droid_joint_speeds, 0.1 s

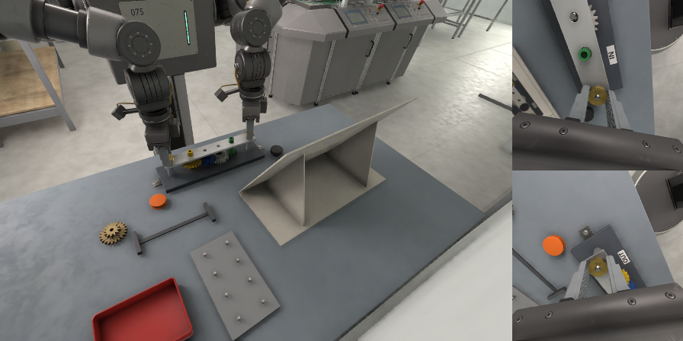R joints 111 18 -112 111 -69 14 112, 479 -137 932, 0 0 -100, -94 35 0, 29. L joints 121 11 -128 111 -51 18 -113, 481 118 933, 0 0 -100, -87 49 0, 27. Torso joints 681. Base. Camera 1010 -214 1401, -57 40 -71, 52 85 6

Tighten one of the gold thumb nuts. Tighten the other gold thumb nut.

[-0.14, 0.07, 0.23, 0.02, -0.22, -0.07, 2.31, 0.82, -0.01, -0.02, 0.02, -0.01, -0.01, 0.00, -2.21, 0.85, 0.002, 0.000, 0.000, 0.00]
